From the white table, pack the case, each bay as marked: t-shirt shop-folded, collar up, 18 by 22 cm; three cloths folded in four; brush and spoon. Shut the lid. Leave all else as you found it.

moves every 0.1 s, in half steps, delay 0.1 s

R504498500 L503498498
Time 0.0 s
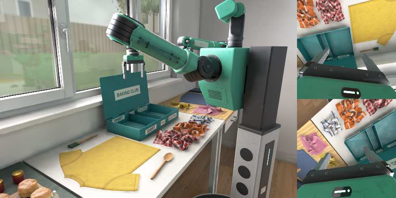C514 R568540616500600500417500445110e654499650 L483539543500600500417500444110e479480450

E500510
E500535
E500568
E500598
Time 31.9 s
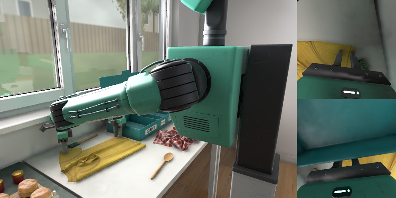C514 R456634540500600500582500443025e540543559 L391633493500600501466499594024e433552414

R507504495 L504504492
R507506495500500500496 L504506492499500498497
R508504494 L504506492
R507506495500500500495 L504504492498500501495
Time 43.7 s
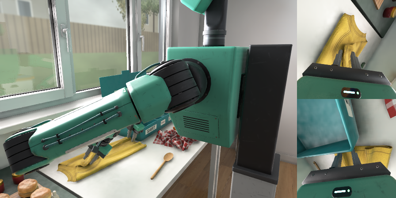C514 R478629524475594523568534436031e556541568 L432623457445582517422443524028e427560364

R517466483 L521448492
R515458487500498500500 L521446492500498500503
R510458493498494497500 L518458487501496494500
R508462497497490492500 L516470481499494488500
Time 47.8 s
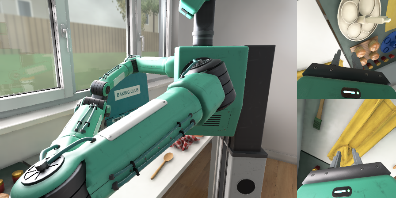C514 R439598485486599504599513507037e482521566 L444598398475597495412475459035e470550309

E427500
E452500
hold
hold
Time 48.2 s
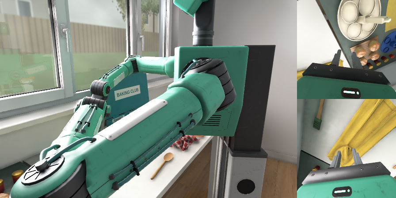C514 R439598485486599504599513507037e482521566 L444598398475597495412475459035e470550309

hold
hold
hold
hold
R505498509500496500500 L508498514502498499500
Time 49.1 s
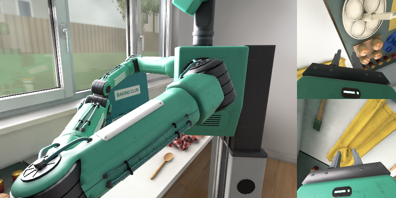C514 R440598489488599504599512512037e485521569 L447598405477597496413477457035e466553315

R510500527501490497500 L522500545504496498500
R511500528500488496500 L523500551504494495500
R512500532500488496497 L527500558504494495500
R513502534500486496500 L528502565504494495500
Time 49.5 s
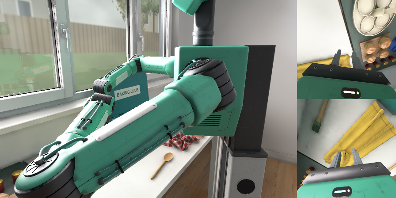C514 R442599495491600503597509521037e490521573 L451599417479598498414481453035e461557326

R514502535500484496500 L530502570504494495500
R517504536502484495500 L533502575506494494500e473516573
R519504540501484493500 L535504579506492494497e466492572
R522504538501482493500 L538506584506492494500e469494582
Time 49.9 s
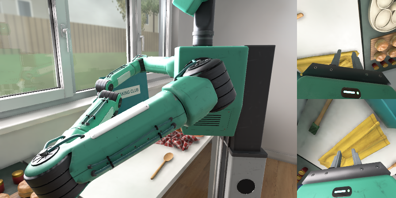C514 R445600504495600502595504532034e497521579 L458600433483599501416486448033e455560342

R524506537502480495500 L540506588508492494500e482514586
R528508535500478496500 L542506591506492494500
R529510532497478495500 L540508592503490494500e489512599
R529514532497480495500 L539512595503490494500e492506600
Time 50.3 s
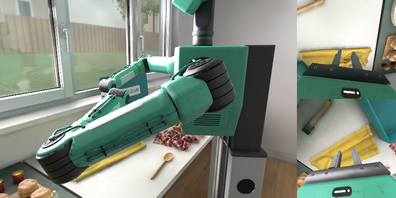C514 R450602512498600501588501547034e504522584 L467602453488599503419492442032e451562363

R529518532496480497497 L537514596502490495500
R528520528496478497500e532502517 L536516594502490495500
R527522526496478497500 L534518590502490495500
R525524525498480496500 L532522582503490496500
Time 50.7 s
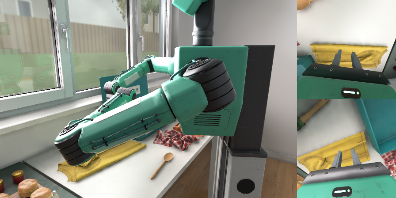C514 R456607519501600498579500561031e512523588 L474606475492600503424495435032e453566385

R523524522498482496500 L534524577503490496497
R521524518496484497500 L535522570503492496500
R520524516497484499500 L534522564503492496500
R517522516499490498500 L531522554503494496500
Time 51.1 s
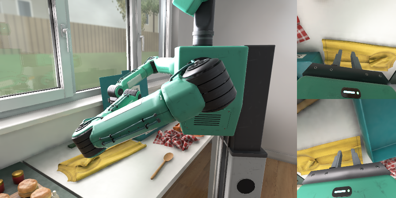C514 R460613524503600496571500571031e517525590 L481611491494600503428498430029e459570401

R516520512 L531522545503494496500
R512520510 L529522537
R511520508 L526522532
R513520507 L523522526
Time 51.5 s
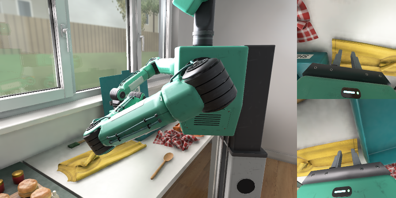C514 R463618527504600496570500572031e520526591 L487616500496600503430500428029e464573409

R512520505 L523524522
R509518504 L521524518500498500500e514504522
R506514503 L519522515
R505508502 L512512510
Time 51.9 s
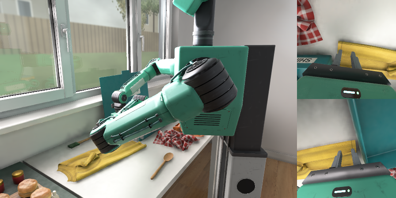C514 R464622528504600496570500572031e521528591 L491622505496600503431500428029e467574414

hold
hold
hold
hold
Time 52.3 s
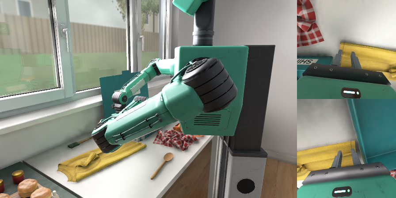C514 R465623528504600496570500572031e521528591 L492623505496600503431500428029e468575414

hold
R501498497 L501500497
hold
L501498497
R501498497
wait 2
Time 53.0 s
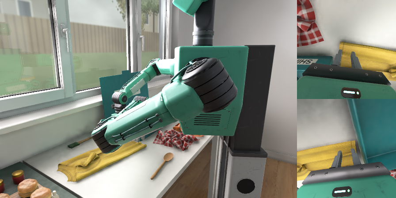C514 R464623528504600496570500572031e520528591 L491623505496600503431500428029e468575414

R503502501 L504502498
R505506502 L504508498
R507512501501498502500 L504514498
R507516501 L502516499
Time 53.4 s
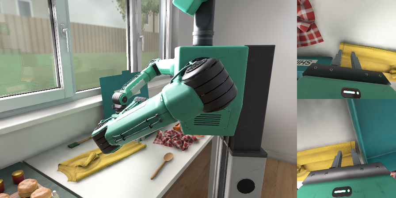C514 R465624529504600496569500572031e521529591 L492625505496600503431500428029e468576414

R505520502 L502520499
R504522503 L502522499503502501500
R505520502 L504522498
R504518500e492500498 L504518498500500500500
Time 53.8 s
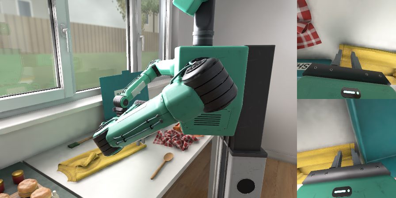C514 R466629529504600497569500572031e520530591 L492630505496600504430500428029e469578413

R504514498 L503512501
R502510499 L502510499
hold
R502500499500500500497
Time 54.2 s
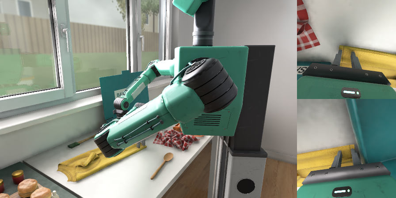C514 R466632529504600496569500572031e519530590 L492632505496600504430500428029e470579413

R501498497500500500508 L502498499
hold
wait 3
R502498499
R502500499 L501502497
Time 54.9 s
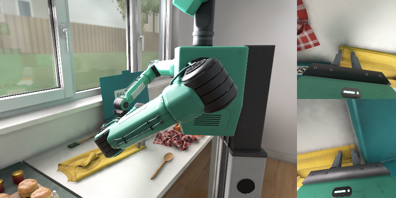C514 R466632529504600496569500572029e519530590 L492632505496600504430500428029e470579414

R502504499 L501504497
R503504496 L502506499
R503504496 L502506499
R502504499 L502506499
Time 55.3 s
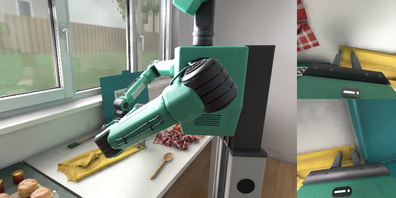C514 R466633529504600496569500572029e519531590 L492633505496600504430500428029e470579414

R502504499
hold
hold
R502504499
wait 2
R501504497500500500495 L501504497500500500494
R500504496 L498504496
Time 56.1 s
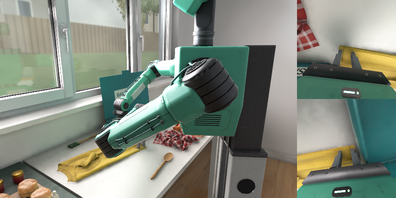C514 R466633529504600497569500572029e519531590 L492633505496600504430500428029e471579414

R500504496500500500496 L497504495500500500496
R500504496 L496504493
R499504494500500500495 L496504493500500500496
R497504495 L496504493
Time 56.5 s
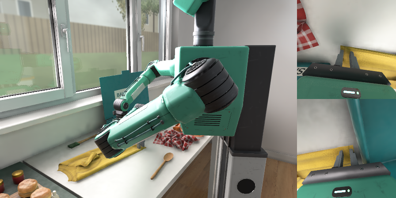C514 R466633529504600497569500572016e518531590 L491633505496600504430500428017e470579413

R497504495500500500496 L497506495500500500495
L496506493
R500504496500500500497 L496504493500500500496
R499504494 L496504493
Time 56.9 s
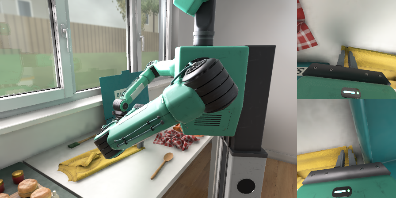C514 R465633528504600497569500572010e517531589 L491633504496600504430500428008e470579412

R499504494500500500497 L496506493500500500497
R497504495 L496506493
L494506494
R500504496
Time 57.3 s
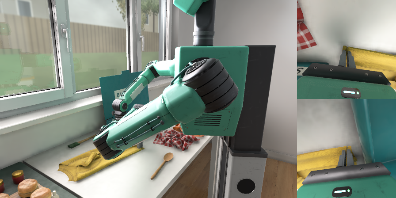C514 R464633527504600497569500572004e516532589 L490633504497600504430501428005e469579411

L497504495
L497506495499500503490
hold
hold
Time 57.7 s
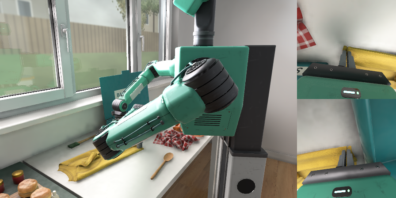C514 R464633527504600497569500572004e516532589 L490633503496600504430500429004e469579411

hold
L498504496
hold
L498506496
hold
hold
hold
R501506497
hold
R501504497
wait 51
R501502497 L498502496
R498492496 L496494493499498498500
R494480494 L493482490
R494472489498500501495 L492474489500498500500
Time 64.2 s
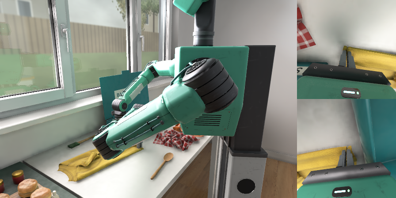C514 R464632527504600497569500572003e516531589 L489632503497600504431500428004e468579410

R493470488500500500500 L494470489
R493468488 L494470489502500499500
R491468487 L491470487
R488468486501500497500 L487468484
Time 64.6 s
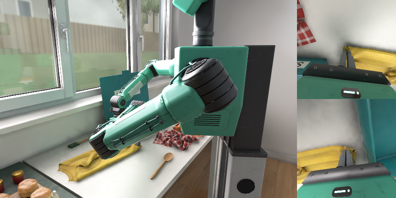C514 R462626525504600497569500572002e515529589 L487626501497600505431501428004e466577408

R487466484 L487464484
R486462482502500499500 L486462482501500497500
R484460479502500499500 L484462479
R481460476e469480485 L481462476504500498500
